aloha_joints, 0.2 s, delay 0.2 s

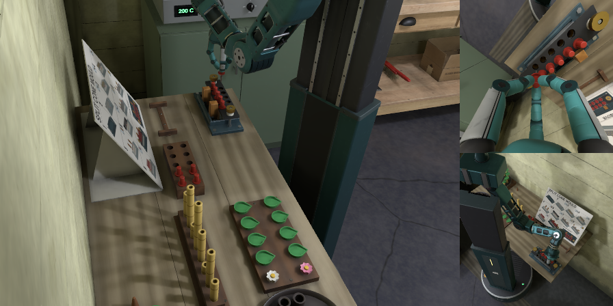R joints 103 25 82 -41 -103 -102, -79 -409 967, 0 1 -100, 98 -22 0, 8, tips 0 -13 152, 10 6 152, -11 6 152. Torso joints 811. Base. Camera 910 544 1741, -57 -51 -64, -70 71 6
[1.800, 0.438, 1.438, -0.715, -1.806, -1.777, 0.06, 0.000, -0.013, 0.152, 0.010, 0.006, 0.152, -0.011, 0.006, 0.152, 0.811, 0.000, 0.000, 0.000]

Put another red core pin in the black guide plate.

[1.803, 0.439, 1.369, -0.706, -1.761, -1.720, 0.00, 0.000, -0.005, 0.148, -0.001, 0.000, 0.146, -0.001, 0.000, 0.146, 0.811, 0.000, 0.000, 0.000]
